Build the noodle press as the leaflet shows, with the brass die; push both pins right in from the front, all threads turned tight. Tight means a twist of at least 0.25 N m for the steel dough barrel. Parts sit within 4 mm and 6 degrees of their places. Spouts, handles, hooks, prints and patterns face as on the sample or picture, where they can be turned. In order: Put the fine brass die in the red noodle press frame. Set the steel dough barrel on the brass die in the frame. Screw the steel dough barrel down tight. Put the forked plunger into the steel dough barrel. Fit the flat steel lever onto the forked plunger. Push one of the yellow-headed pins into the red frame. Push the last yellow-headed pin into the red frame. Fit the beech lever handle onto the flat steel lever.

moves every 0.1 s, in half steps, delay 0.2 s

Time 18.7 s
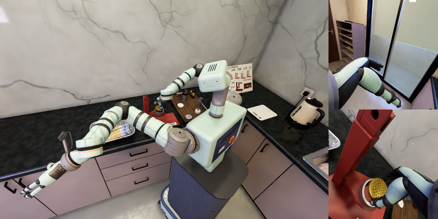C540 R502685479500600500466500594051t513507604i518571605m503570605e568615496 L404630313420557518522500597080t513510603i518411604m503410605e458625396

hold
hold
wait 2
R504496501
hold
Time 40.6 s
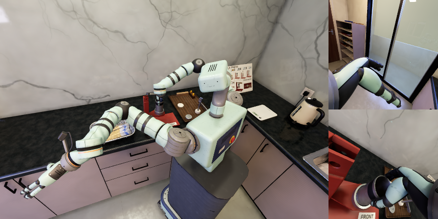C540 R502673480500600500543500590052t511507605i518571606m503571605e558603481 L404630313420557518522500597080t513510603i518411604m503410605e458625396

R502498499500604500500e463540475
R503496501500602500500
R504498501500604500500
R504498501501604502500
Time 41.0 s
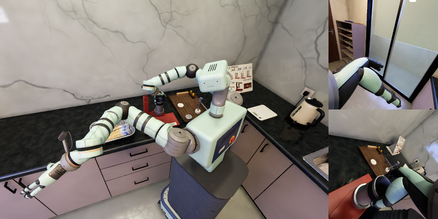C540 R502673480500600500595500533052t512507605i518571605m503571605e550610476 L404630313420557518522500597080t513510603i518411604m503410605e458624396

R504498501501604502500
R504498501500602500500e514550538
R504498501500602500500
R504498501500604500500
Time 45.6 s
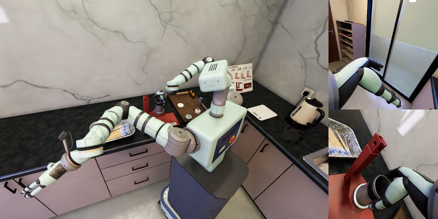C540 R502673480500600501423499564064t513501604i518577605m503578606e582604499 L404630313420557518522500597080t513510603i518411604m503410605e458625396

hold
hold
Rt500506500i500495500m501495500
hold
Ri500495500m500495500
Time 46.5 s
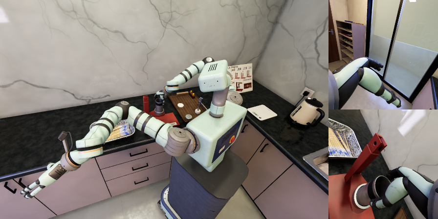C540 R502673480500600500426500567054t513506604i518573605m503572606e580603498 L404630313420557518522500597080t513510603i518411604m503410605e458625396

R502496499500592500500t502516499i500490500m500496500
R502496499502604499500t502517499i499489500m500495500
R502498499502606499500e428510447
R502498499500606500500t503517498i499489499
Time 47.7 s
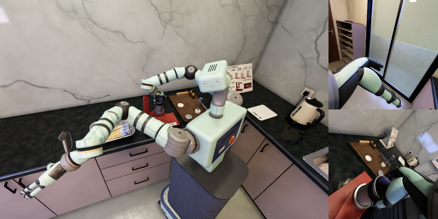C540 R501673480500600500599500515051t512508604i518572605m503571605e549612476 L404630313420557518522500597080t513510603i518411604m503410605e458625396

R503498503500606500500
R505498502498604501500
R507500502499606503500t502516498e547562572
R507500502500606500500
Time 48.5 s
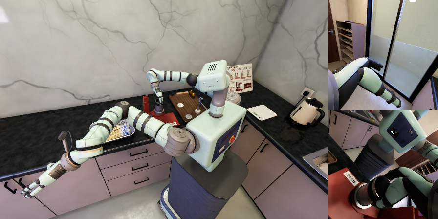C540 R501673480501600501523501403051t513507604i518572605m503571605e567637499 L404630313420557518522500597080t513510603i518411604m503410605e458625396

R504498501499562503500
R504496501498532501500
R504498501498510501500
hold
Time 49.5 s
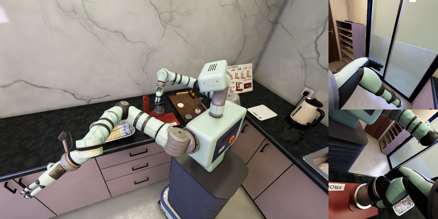C540 R501673480500600500467500406053t512506604i517572605m503572605e576648503 L404630313420557518522500597080t513510603i518411604m503410605e458625396

R504498499500456500500t500498500i500502500m500503500
R504498499502428499500t501494500i500505500m500506500
R502496499502406499500t501496500i500504500m500504500
R502496499500398500500i500502500
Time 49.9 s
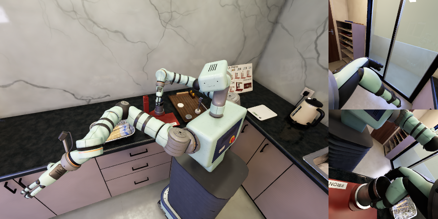C540 R502674480500600500490500400058t511504604i517575605m503574605e570641500 L404630313420557518522500597080t513510603i518411604m503410605e458625396

R502496499500396500500m501500500
R504496499501396502500
R504494499501394502500
R504496499502394499500
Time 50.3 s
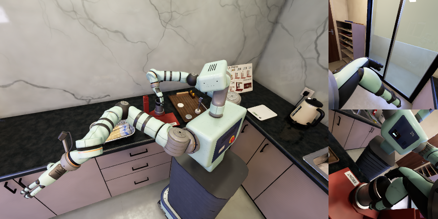C540 R501674480500600500569500428065t512501604i517578605m504578605e555625487 L404630313420557518522500598080t513510603i518411604m503410605e458625396

R506496500502396499500
R506498500502394499500
R506498500500394500500
R504498501500396500500e513466500
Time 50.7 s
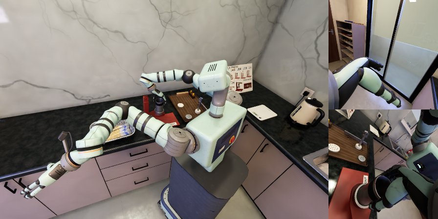C540 R501673480500600500599500489065t512501604i517578605m504578605e549614476 L404630312420557518522500598080t513510603i518411604m503410605e458625396

R504496501500396500500
R504496499500396500500
R504496499501396502500e534472528
R504498499501396502500
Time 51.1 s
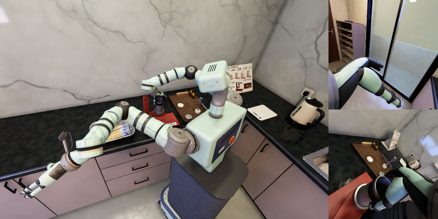C540 R502673480501600500570500571065t512501604i517578605m504578605e553606478 L404630313420557518522500597080t513510603i518411604m503410605e458625396

R504498499500398500500
R504498499500398500500
R502496499498398501500e564498554
R503498501498398501500
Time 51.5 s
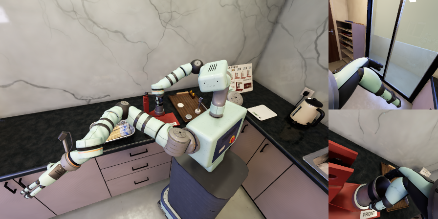C540 R502673480500600501498499600065t512501604i517578605m504578605e564601487 L404630313420557518522500597080t513510603i518411604m503410605e458625396

R503498501500400500500
R504496501500418500500
R504496501498442501500
R502498499498470501500
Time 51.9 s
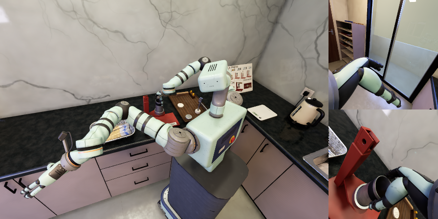C540 R502673480500600501432499574065t512501604i517578605m504578605e579603497 L404630313420557518522500597080t513510603i518411604m503410605e458625396

hold
hold
hold
Rt500504500i500497500m500498500
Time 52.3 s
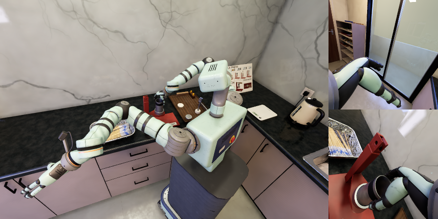C540 R502673480500600500423500564065t512501604i517578605m504578605e582604499 L404630313420557518522500597080t513510603i518411604m503410605e458625396

R505498502500502500500t500506500i500495500m500495500
Rt500506500i500495500
R503496501500506500500t500506500i500495500m500495500
R502496499500522500500t500501500i500495500m500495500
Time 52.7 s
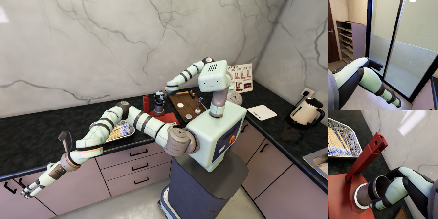C540 R502674480500600500423500564056t513505604i517574605m504574605e582604499 L404630313420557518522500597080t513510603i518411604m503410605e458625396

R502496499500544500500t500506500i500497500m500499499
R502498499500570500500t502512500i500494500m500498499
R501498497500592500500t502518499i500491500m500497499
R502496499500604500500
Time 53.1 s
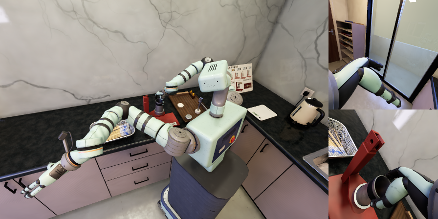C540 R502674480500600500448500585053t511506604i518572605m504571605e575602495 L404630313420557518522500597080t513510603i518411604m503410605e458625396

R502496499502606499500t503518499i499490500m500495500
R503498501502606499500e434520452
R503498501501606502500t504517498i499490499
R503498501501606502500
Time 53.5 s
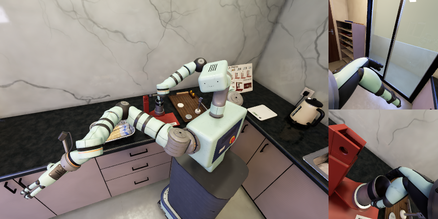C540 R502673480500600500524500597052t511507605i518571606m504571605e560603484 L404630312420557518522500597080t513510603i518411604m503410605e458625396

R503498501500604500500
R503498501500606500500
R503498501500606500500
R503498503500606500500
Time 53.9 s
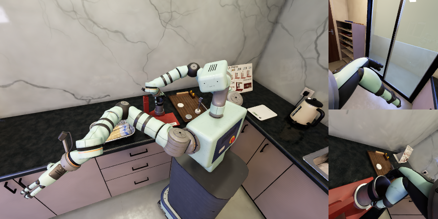C540 R502674480500600500586500551052t511507604i517572605m503571605e551609477 L404630312420557518522500597080t513510603i518411604m503410605e458625396

R503498503500606500500
R503498503501604502500e499550522
R505498502501604502500
R505498502500606500500t504516499
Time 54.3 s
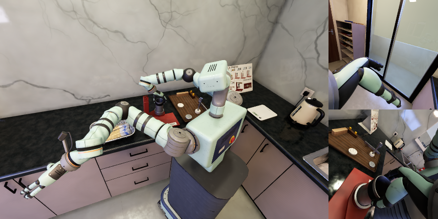C540 R501674480500600500599500484052t511508604i517572605m503572605e549618478 L404630312420557518522500597080t513510603i518411604m503410605e458625396

R505498502498606501500
R507498502498606501500
R507498502498606501500
R507498502501606502500e575584560
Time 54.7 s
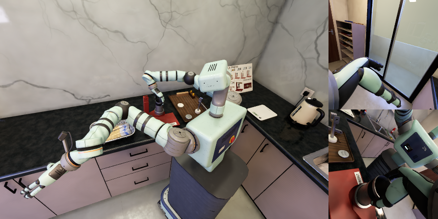C540 R501674480500600501559501419052t513508604i517572605m503572605e559629492 L404630313420557518522500597080t513510603i518411604m503410605e458625396

R507498502499604503500
R507496502496586501500
R506496500498562501500
R504496501498534501500
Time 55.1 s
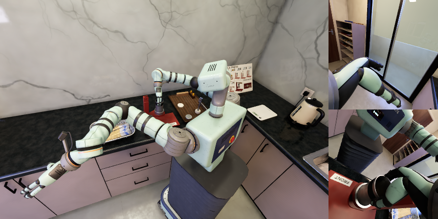C540 R501674480500600501486501401052t512508605i517572605m503572605e574645502 L404630313420557518522500597080t513510603i518411604m503410605e458625396

hold
hold
R506496498501500502500t503512499i500492500m500496499
R506496500501498502500t501504500i500497500m500499500
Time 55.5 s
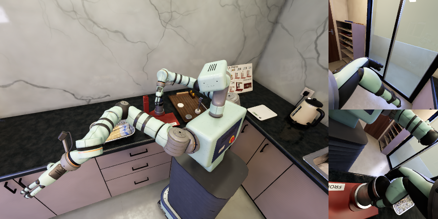C540 R501674480501600500466500406052t512508605i517572605m503572605e577648503 L404630313420557518522500597080t513510603i518411604m503410605e458625396

Rt500499500i500501500m500501500
R504496499500496500500i500501500m500501500
R504496499500478500500t500498500i500502500m500502500
R504498501500456500500t500498500i500502500m500503500
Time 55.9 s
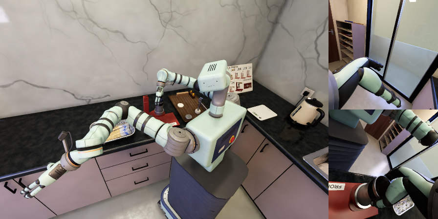C540 R501674480500600500468500405055t512506604i517574605m503573605e576648503 L404630313420557518522500597080t513510603i518411604m503410605e458625396

R502500499500428500500t500495500i500504500m500505500
R502498499500406500500t501496500
R502496499501398502500m500502500
R504494499501396502500
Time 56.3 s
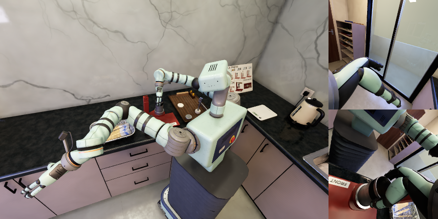C540 R502674480501600500508500400062t512503605i517577605m503577605e566637498 L404630313420557518522500597080t513510603i518411604m503410605e458625396

R504494499502396499500
R504496499503396501500
R504496499501394502500
R506498500500394500500
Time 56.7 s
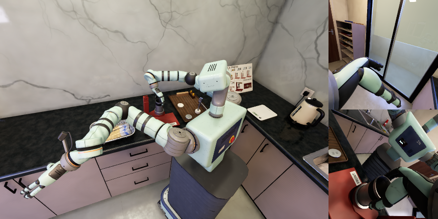C540 R501674480500600500582500443064t513501605i517578605m503578605e552622483 L404630312420557518522500598080t513510603i518411604m503410605e458625396

R506498500502394499500
R506498500502394499500
R504496501502396499500e513466500
R504496499500396500500
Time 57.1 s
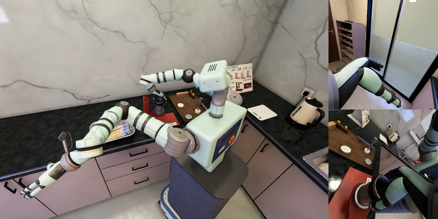C540 R501674480500600500598500520064t513501605i517578605m503578605e549612476 L404630313420557518522500597080t513510603i518411604m503410605e458625396

R504498499500396500500
R504498499500398500500
R502496499500398500500
R502496499500396500500e546484541
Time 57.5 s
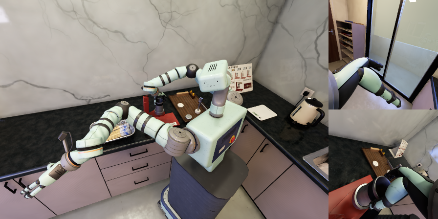C540 R502674480500600500563499578064t513501605i517578605m503578605e555605480 L404630313420557518522500597080t513510603i518411604m503410605e458625396

R504498501498396501500
R504498501498398501500
R504496501500398500500
R504498499500402500500
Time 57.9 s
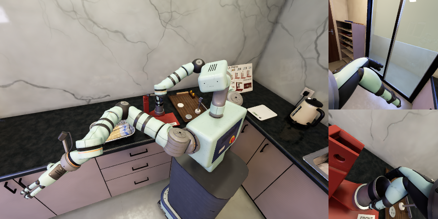C540 R501674480500600500478500598064t513501605i517578605m503578605e568601490 L404630313420557518522500597080t513510603i518411604m503410605e458625396

R504498499498420501500
R502496499498442501500
R503498501498470501500
R503498501
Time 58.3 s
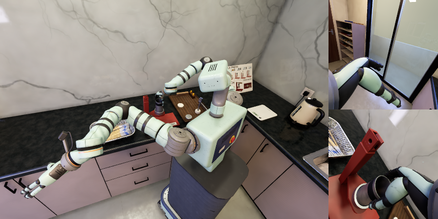C540 R502674480500600501429500570064t513501605i517578605m503578605e580603499 L404630313420557518522500597080t513510603i518411604m503410605e458625396

hold
R502496499500500500500
hold
hold
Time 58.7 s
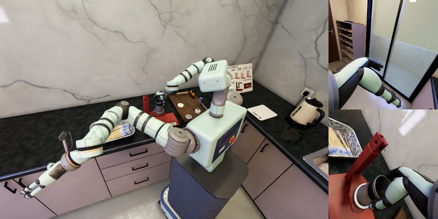C540 R502674480500600500423500564064t513501605i517578605m503578605e582604499 L404630313420557518522500597080t513510603i518411604m503410605e458625396

Rt500502500i500497500m500497500
Rt500505500i500495500m500495500
R502498499500502500500i500494500
R502498499500506500500t500505500i500494500m500495500
R504498499500520500500t500501500i500495500m500495500
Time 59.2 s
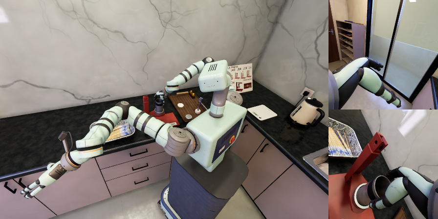C540 R501674480500600500424500565056t513505605i517573605m503573605e581604499 L404630313420557518522500597080t513510603i518411604m503410605e458625396

R504498499500540500500t501505500i500497500m500499500
R504498501500566500500t501511500i500493500m501498499
R504498501501588502500t501516499i500490500m501497499
R502498499501596502500
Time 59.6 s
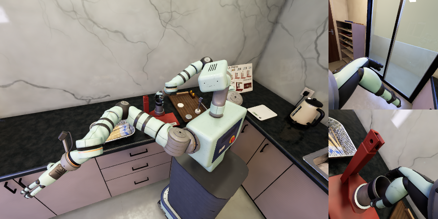C540 R502674480500600500446500584053t513506605i518572605m503572605e575602495 L404630313420557518522500598080t513510603i518411604m503410605e458625396

R502498499500598500500t501516498i499489499m500495499e437508455
R503498501500598500500t503516499
R503498501502594499500
R504496499502576499500m500495500
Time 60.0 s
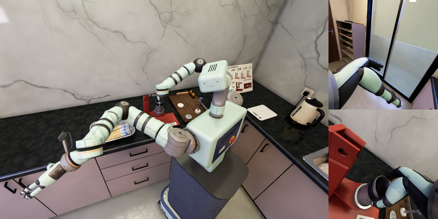C540 R501674480500600500517500599052t512507604i518571605m503571605e561603485 L404630312420557518522500598080t513510603i518411604m503410605e458625396

R504498499500554500500
R504498501500528500500
hold
hold
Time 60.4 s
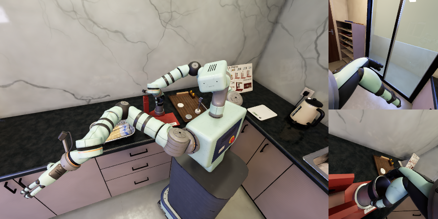C540 R502674480500600500556500583052t513507605i518571605m503571605e555605480 L404630313420557518522500597080t513510603i518411604m503410605e458625396

hold
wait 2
R503498501500520500500t502519498i499487499m500494499
R503498501500540500500t502520498i499486499
R502498499500548500500
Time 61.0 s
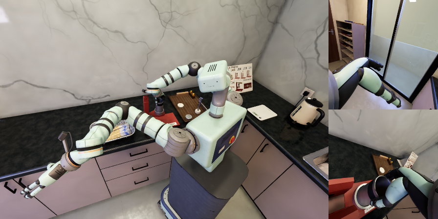C540 R502674480500600500558500582052t513507605i518571605m503571605e555605479 L404630313420557518522500597080t513510603i518411604m503410605e458625396

R502498499500548500500
R504498501500548500500
R504496501501546502500
R502498499501546502500
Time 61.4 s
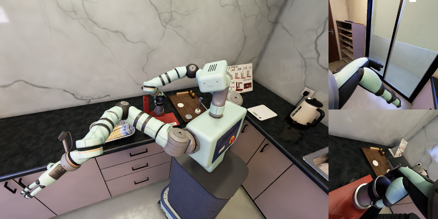C540 R501674480500600500583500556051t512507605i518571605m503571605e551609477 L404630313420557518522500597080t513510603i518411604m503410605e458625396

R504498499500548500500e486526497
R504496501500548500500t505520497
R504498499500548500500
R504498499500548500500
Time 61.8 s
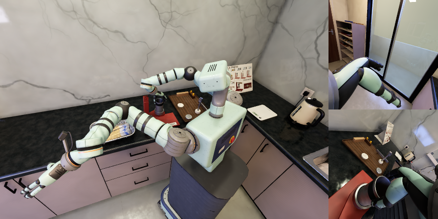C540 R501674480500600500597500524051t511507605i518571605m503571605e549613476 L404630313420557518522500597080t513510603i518411604m503410605e458625396

R504496499500546500500t508520498
R504498501500534500500
R504498501500522500500
R504496501501518502500
